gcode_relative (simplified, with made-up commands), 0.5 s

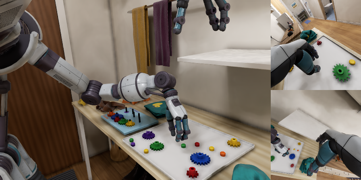R 566 -352 525, 0 0 -100, 100 0 0, 119, tips 21 -14 152, 30 130 154, 6 130 155. L 609 -152 76, -2 -1 -100, -1 100 -1, 30, tips 21 -33 153, 34 -84 154, 9 -84 154. Camera 165 -845 518, 35 90 -26, 92 -38 -8

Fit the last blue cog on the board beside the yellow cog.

T1 G91 G1 X0.0 Y0.1 Z0.0
T2 G91 G1 X29.9 Y-92.6 Z-11.0 A-0.1 B0.0 C-0.3 S31.0
